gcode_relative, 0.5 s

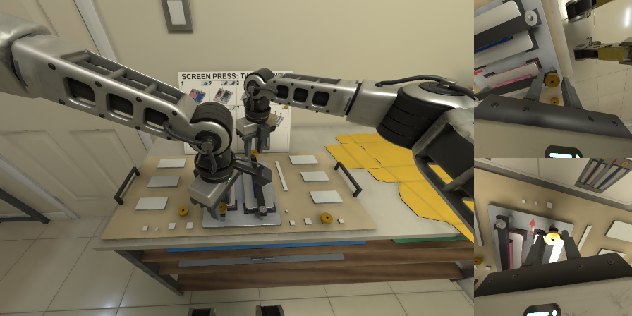R 525 -70 903, 0 0 -100, 46 -89 0, 35. L 325 28 902, 0 0 -100, -86 51 0, 35. Base. Camera 124 -3 1231, 75 -2 -66, -3 -100 0

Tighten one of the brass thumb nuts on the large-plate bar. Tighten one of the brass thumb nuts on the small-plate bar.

T1 G91 G1 X0.6 Y0.3 Z-0.1 A0.4 B-0.1 C-47.6 S21.4
T2 G91 G1 X-0.1 Y-0.4 Z0.8 A0.1 B-0.3 C-47.5 S22.0
